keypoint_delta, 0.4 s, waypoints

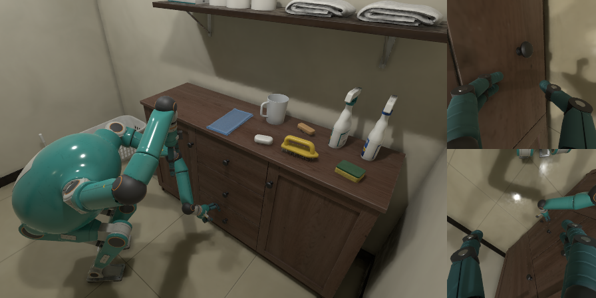R -193 609 773, 0 100 0, -11 0 99, 126, tips 0 -75 146, 12 74 147, -12 74 147. L -49 1227 1022, 59 70 41, -54 71 -45, 64, tips 0 39 145, 12 -38 147, -12 -47 147. Camera 1359, 0 58 81, 100 -1 0

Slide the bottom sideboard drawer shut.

R500500500 L484493479473536478528459525t500520501i500480500m500455488
